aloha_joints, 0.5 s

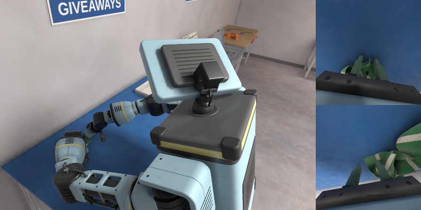R joints 91 1 -100 42 61 -51 -125, 694 -51 831, 50 1 -87, 0 100 1, 44. L joints 88 16 -90 59 73 -69 24, 607 118 819, 13 -4 -99, 37 93 1, 32. Torso joints 472. Base. Camera -49 547 1694, 38 -74 -56, -86 -50 8
[1.544, 0.281, -1.562, 1.033, 1.268, -1.212, 0.422, 0.29, 1.594, 0.017, -1.743, 0.727, 1.065, -0.887, -2.174, 0.40, 0.472, 0.000, 0.000, 0.000]

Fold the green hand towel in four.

[1.542, 0.279, -1.562, 1.029, 1.267, -1.210, 0.420, 0.00, 1.578, -0.003, -1.739, 0.678, 1.071, -0.866, -2.200, 0.40, 0.472, 0.000, 0.000, 0.000]
